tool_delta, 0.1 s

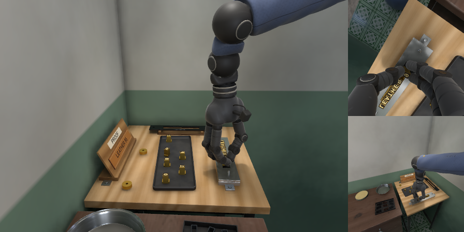R 143 359 604, 8 100 -3, -90 6 -43, 4, tips 0 -14 177, 15 9 177, -15 16 178. Base. Camera 406, -1 36 93, 100 1 0

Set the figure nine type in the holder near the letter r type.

R500496503490495500496t500503499i500500500m500494498
